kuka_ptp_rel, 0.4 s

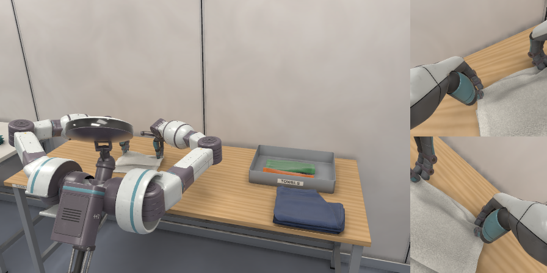R joints 128 17 -92 77 68 -63 51, 909 112 822, -8 3 -100, 95 29 -6, 5, tips 22 48 150, 29 72 153, 6 74 153. L joints -35 124 67 99 64 -55 68, 876 321 856, 8 -8 -99, -98 -20 -6, 1, tips 23 -49 152, 30 -70 154, 6 -70 154. Torso joints 253. Base. Camera -904 -743 1799, 88 27 -40, 28 -96 -2

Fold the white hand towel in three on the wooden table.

R: PTP_REL {A1 -0.06, A2 0.12, A3 0.12, A4 0.18, A5 0.32, A6 -0.32, A7 -0.10}
R: GRIP(0.0)
R: SET_thumb({thumb_x 0.0, thumb_y 3.4, thumb_z 0.0})
R: SET_index({index_x 0.1, index_y -3.5, index_z -0.1})
R: SET_middle({middle_x 0.0, middle_y -2.8, middle_z -0.5})
L: GRIP(0.2)
